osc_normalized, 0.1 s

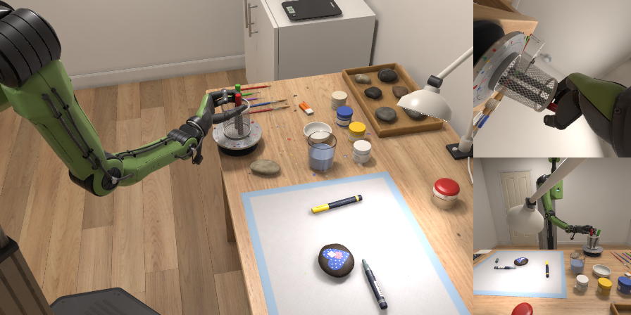R 625 -185 166, 80 -60 8, 59 80 13, 27, tips 15 26 124, 24 68 125, 6 68 125, -10 41 62. Camera -302 -896 980, 59 47 -66, 58 -81 -5

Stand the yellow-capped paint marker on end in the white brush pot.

[0.000, 0.000, 0.000, 0.000, 0.000, 0.000, 0.43, 0.000, 0.000, 0.000, 0.000, 0.000, 0.000, 0.000, 0.000, 0.000, 0.000, -0.005, 0.011]
